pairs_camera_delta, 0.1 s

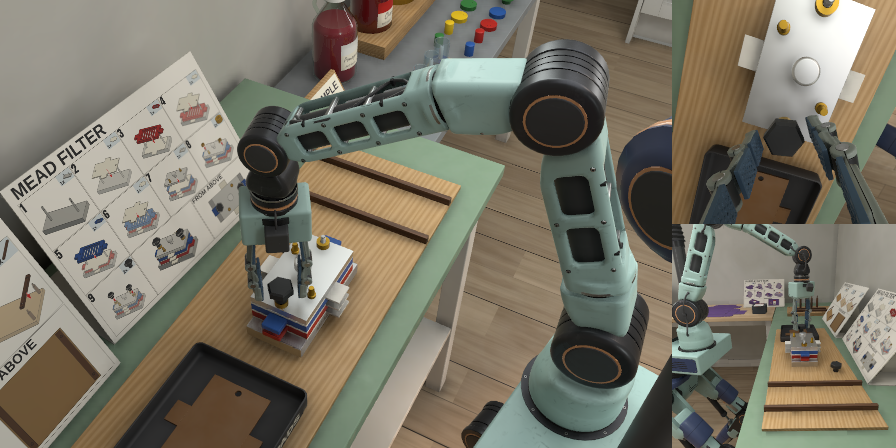R -84 91 1142, -1 69 72, 100 -6 8, 52. Base. Camera 1824, 1 -69 -73

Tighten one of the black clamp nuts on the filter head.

position x=+0 y=+0 z=+0 rotation rx=+0.7 ry=-20.0 rz=-21.1
